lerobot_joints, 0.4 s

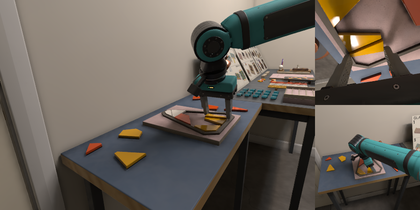R joints -44 5 100 -19 86 122, 541 363 38, 10 -36 -93, 96 27 0, 60. Camera 229 828 229, 77 -57 -29, -61 -79 -4
{"j1.pos": -44.0, "j2.pos": 4.7, "j3.pos": 100.5, "j4.pos": -18.9, "j5.pos": 85.8, "j6.pos": 121.8, "grip.pos": 54}

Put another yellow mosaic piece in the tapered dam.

{"j1.pos": -44.1, "j2.pos": 4.8, "j3.pos": 100.5, "j4.pos": -18.9, "j5.pos": 85.8, "j6.pos": 121.9, "grip.pos": 63}
